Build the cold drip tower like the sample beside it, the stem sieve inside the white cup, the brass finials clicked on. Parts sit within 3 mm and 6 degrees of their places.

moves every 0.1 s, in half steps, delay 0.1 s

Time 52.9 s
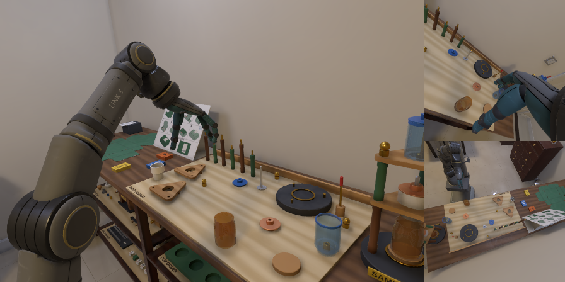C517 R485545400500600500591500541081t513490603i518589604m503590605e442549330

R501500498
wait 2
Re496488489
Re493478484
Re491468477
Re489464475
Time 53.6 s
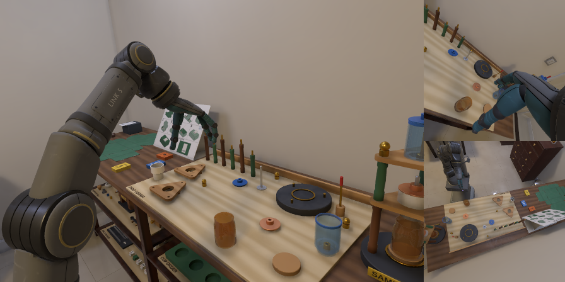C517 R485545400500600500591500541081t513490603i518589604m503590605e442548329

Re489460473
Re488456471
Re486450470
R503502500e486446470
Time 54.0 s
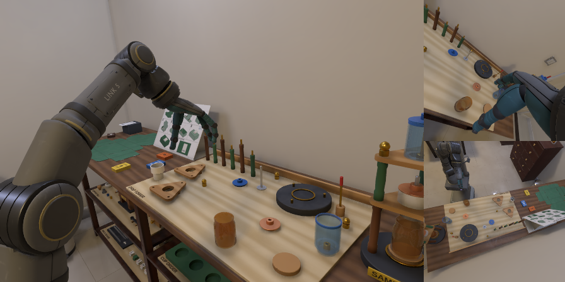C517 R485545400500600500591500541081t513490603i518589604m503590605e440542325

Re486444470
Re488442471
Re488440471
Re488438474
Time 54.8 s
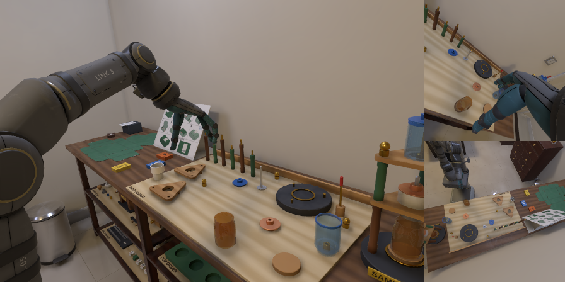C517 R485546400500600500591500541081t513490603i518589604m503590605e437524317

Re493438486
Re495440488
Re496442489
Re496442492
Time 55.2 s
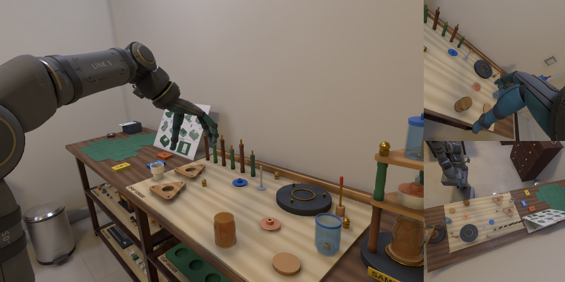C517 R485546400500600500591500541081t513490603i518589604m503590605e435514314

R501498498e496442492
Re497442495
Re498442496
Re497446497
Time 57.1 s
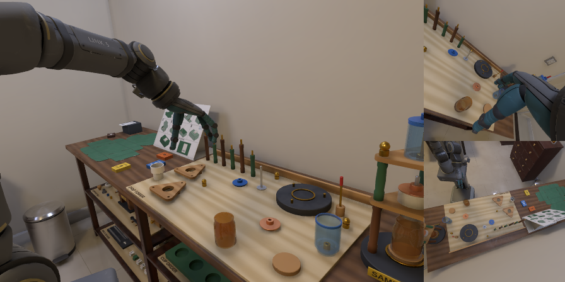C517 R485546400500600500591500541081t513490603i518589604m503590605e435493313

Re503458505
Re503452505
Re504450508
Re504448508
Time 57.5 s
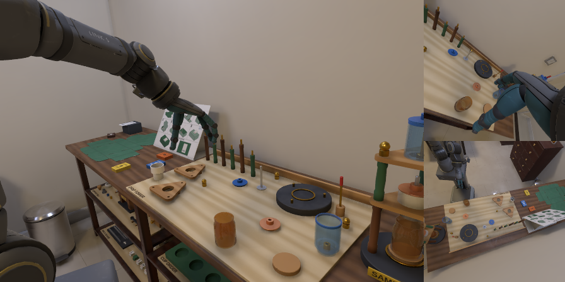C517 R485546400500600500591500541081t513490603i518589604m503590605e435487314

Re505450509
Re505456509
R501498498e504464508
Re503474505
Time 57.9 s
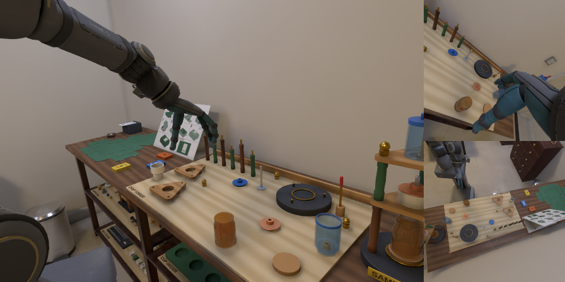C517 R485546400500600500591500541081t513490603i518589604m503590605e436479315

hold
hold
hold
hold
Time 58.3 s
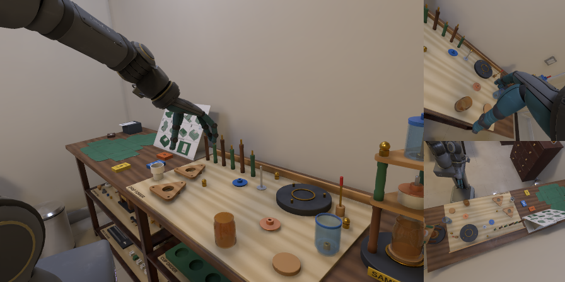C517 R485546400500600500591500541081t513490603i518589604m503590605e436476316

hold
R513512485500506500500t500505501i500495501m500495500
R523526467500514500500
R540548440500526500500i500495501m500495500
R552564416500534500500t500506501i500497501m500499500
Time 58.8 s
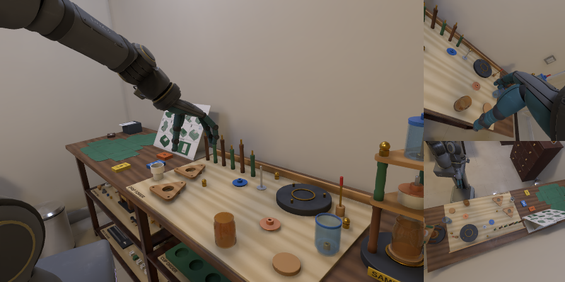C517 R486547398500600500592500539079t513493604i518585605m503586605e436476316

R562572398500540500500t500515502i500491502m500496501
R565572388500540500500t500501500i500500499m500499500
R566568381500540500500t500496499i500502499
R564564377500540500500
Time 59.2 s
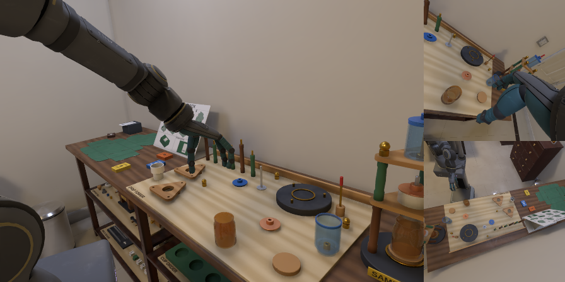C517 R495557384500600500598500521065t513503606i518578607m503583606e437475314

R563560372500538500500
R561556371500538500500
R560554370500536500500
R558552369500536500500
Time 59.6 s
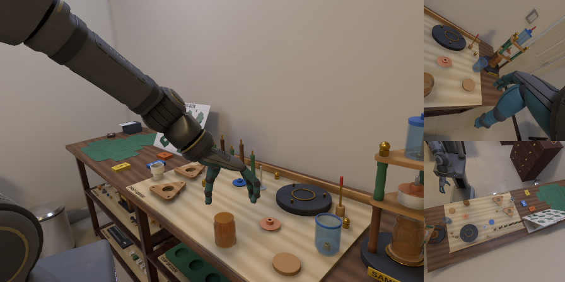C517 R505567365500600500600500500075t513496604i518583605m503583605e437475313

R554552368500536500500
R551552365499534502500
R548552365498534499500
R546554364498534499500
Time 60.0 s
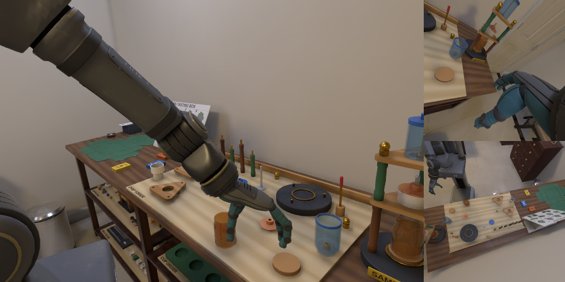C517 R514575345500600501598500481075t513496604i518583605m503583605e440476313

R543554364498532499500
R542554363500532500500
R540552362500532500500
R539552360500532500500
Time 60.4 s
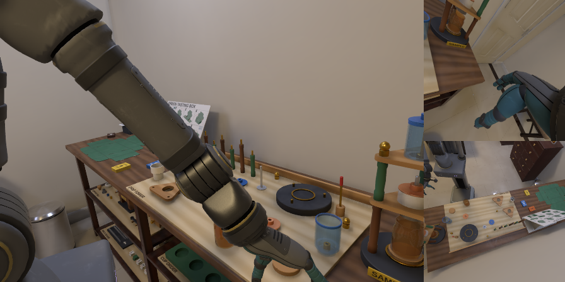C517 R520583326500600500594500466075t513496604i518583605m503583605e448477316

R535550359500532500500
R532550360500532500500
R525550359499532502500
R519550356497532500500
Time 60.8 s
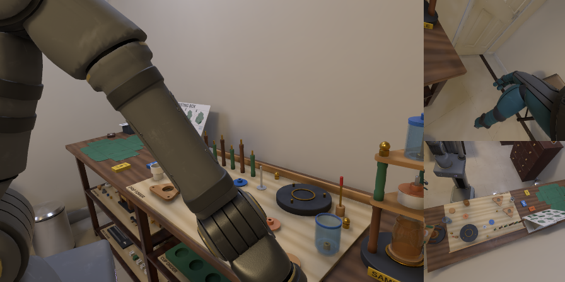C517 R527592302500600501586500448075t513496604i518583605m503583605e459481318

R513548357498532499500e570536441
R506548359498532499500e560534420
R499542371500530500500e545530410
R493538387500526500500e531526414
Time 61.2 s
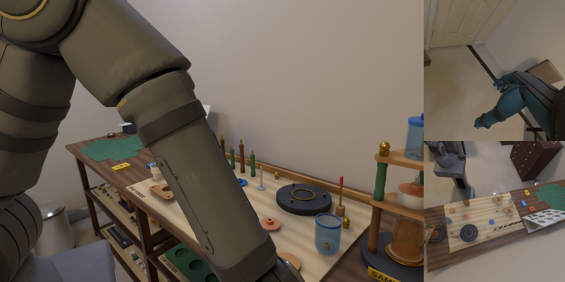C517 R530600280500600500575500434075t513496604i518583605m503583605e471486312

R491528411500520500500e517520430
R492520438500514500500
R494510464
hold
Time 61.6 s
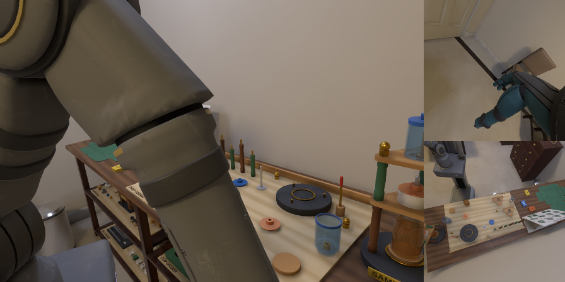C517 R529605264499600500567501425075t513496604i518583605m503583605e475490300

hold
hold
hold
hold
B503505503
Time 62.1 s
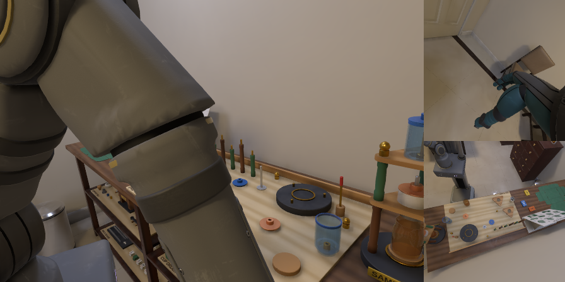C517 R529606262500600500565500424075t513496604i518583605m503583605e475491298

B508514508
B514524514
R500498506498500499500 B519533519
B523542523
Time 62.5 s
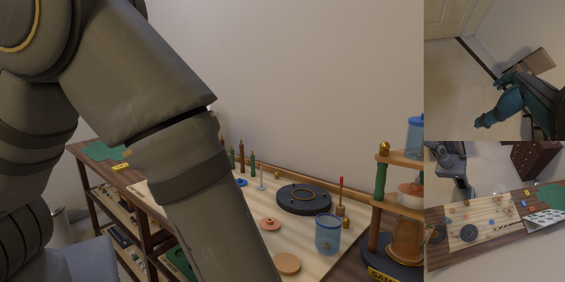C517 R529606267500600500567501425075t513496604i518583605m503583605e476491306

R500500503 B527549527
B530555531
B532558533
B532560534
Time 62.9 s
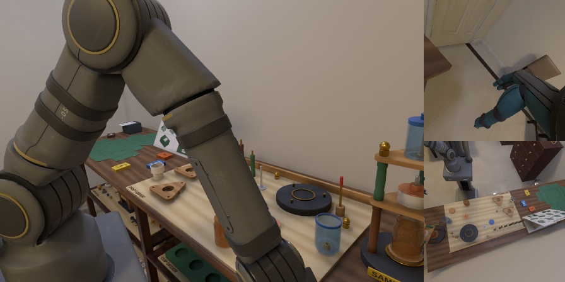C517 R534606301500600500573500431075t513496604i518583605m503583605e477491332

B532560534
B532558533
B530555531
B527549528
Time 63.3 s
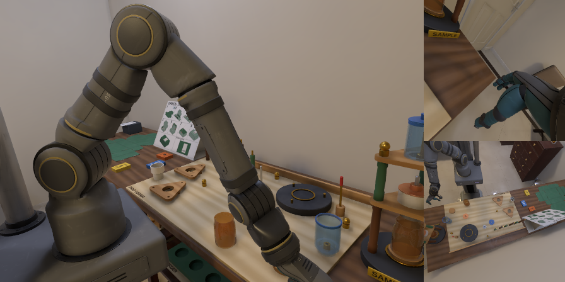C517 R535606341500600500579500439075t513496604i518583605m503583605e475491366

B524542524
B520534519
B514525514
B508515508
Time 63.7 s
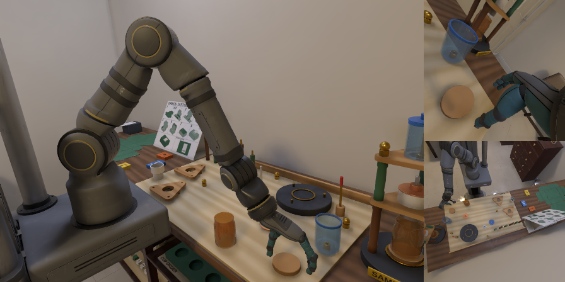C517 R533606370500600500583500444075t513496604i518583605m503583605e472491390

hold
hold
hold
hold
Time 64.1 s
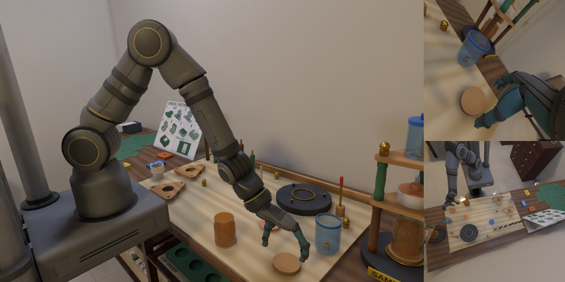C517 R532606376500600500584500446075t513496604i518583605m503583605e471491395

hold
E496501
E476508
E444519
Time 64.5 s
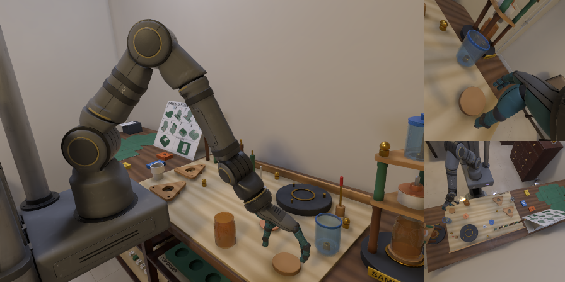C517 R532606376500600500584500446075t513496604i518583605m503583605e471491395

E413530
E395537
E398536
E423527
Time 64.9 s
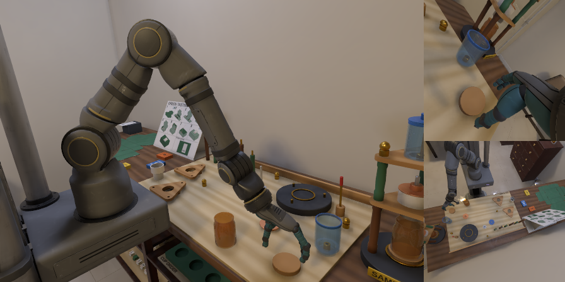C517 R532606376500600500584500446075t513496604i518583605m503583605e471491395

hold
hold
hold
hold
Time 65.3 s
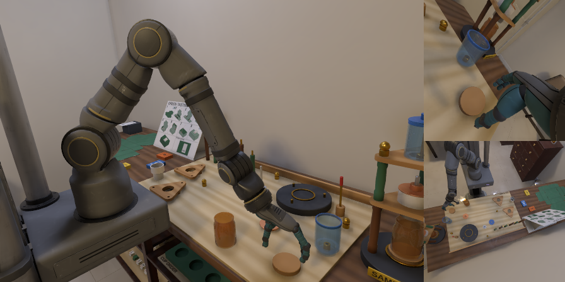C517 R532606376500600500584500446075t513496604i518583605m503583605e471491395

hold
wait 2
R506514507
R510528513e521520487
R512546518e532532482
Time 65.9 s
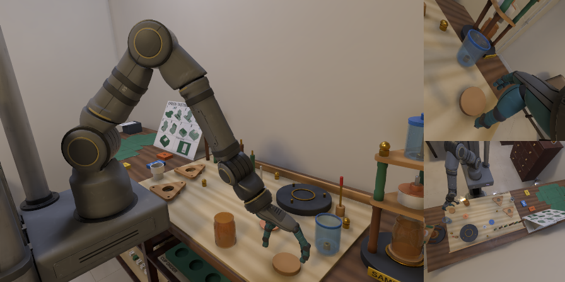C517 R533607376500600500584500446075t513496604i518583605m503583605e471491395

R513552519e537538475
R511550516e535536476
R506540511e528530477
R504526506
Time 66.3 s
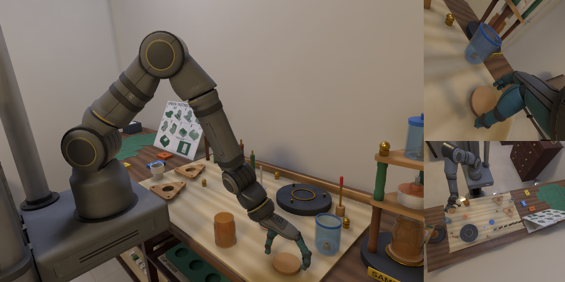C517 R534614379500600500584500446075t513496604i518583605m503583605e477496392

hold
hold
hold
hold
